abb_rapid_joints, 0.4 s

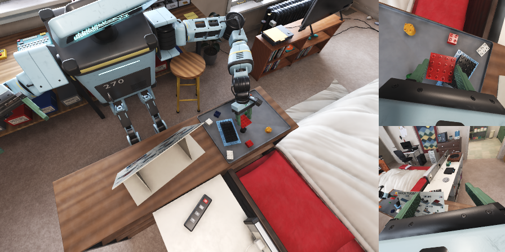R joints 57 79 20 141 -91 73 33, 387 -299 490, 86 39 -34, 42 -91 2, 110. L joints 116 81 -112 109 -114 52 42, 498 469 97, 45 4 -89, 8 -100 -1, 63. Torso joints 444. Base. Camera 775 -24 896, -42 24 -87, 48 88 1
T_ROB_R: MoveAbsJ [57.2,78.6,19.6,140.8,-90.5,72.6,32.9], vmax, fine, tool0;
T_ROB_R: g_MoveTo 110.0;
T_ROB_L: MoveAbsJ [116.5,80.8,-111.7,109.0,-113.7,52.0,41.8], vmax, fine, tool0;
T_ROB_L: g_MoveTo 62.6;
Set_torso [443.9];
Set_base [0.0,0.0,0.0];

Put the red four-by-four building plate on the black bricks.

T_ROB_R: MoveAbsJ [57.1,78.4,19.6,140.9,-90.6,72.6,32.9], vmax, fine, tool0;
T_ROB_L: MoveAbsJ [112.4,78.5,-109.9,113.0,-109.8,47.5,26.2], vmax, fine, tool0;
T_ROB_L: g_MoveTo 52.8;
